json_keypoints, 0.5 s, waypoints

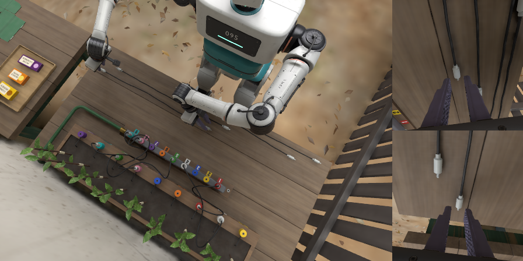R 380 -574 54, 0 -43 -90, 100 -1 0, 24. L 380 43 52, 0 42 -91, -100 0 0, 24. Base. Camera 632 154 1040, -20 -13 -97, -50 86 -2
{"right": {"points": [380.0, -522.4, 162.4, 357.4, -573.4, 53.8, 401.9, -573.9, 53.9]}, "left": {"points": [379.8, -7.6, 160.4, 357.9, 43.4, 51.7, 402.4, 43.4, 51.9]}, "base": [0.0, 0.0, 0.000]}

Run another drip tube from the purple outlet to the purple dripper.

{"right": {"points": [381.9, -522.9, 141.5, 359.4, -573.2, 32.6, 403.8, -573.3, 32.5]}, "left": {"points": [380.2, -7.5, 141.9, 358.2, 43.1, 33.0, 402.6, 43.2, 33.2]}}
